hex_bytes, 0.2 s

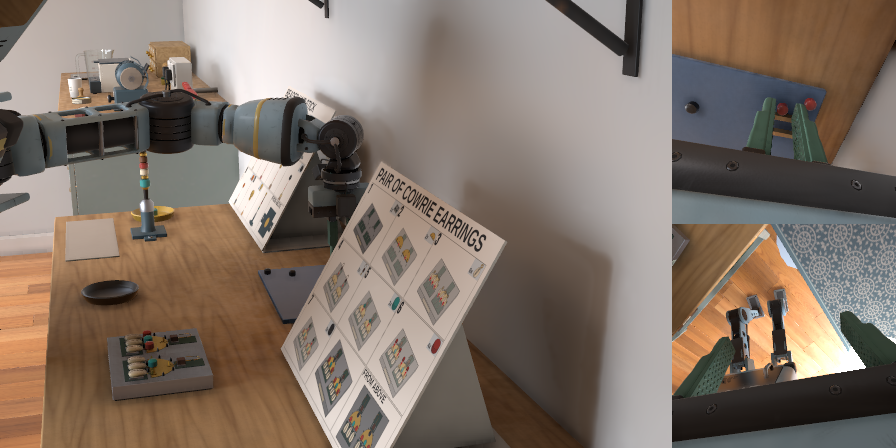R -459 278 1005, 0 100 0, -25 0 -97, 110. L 2 496 1666, -1 100 0, 97 1 22, 19. Base. Camera 530, 0 26 97, 100 2 0

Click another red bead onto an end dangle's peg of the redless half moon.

80080080080080080000080280384A7F77F67FDD4B800800800
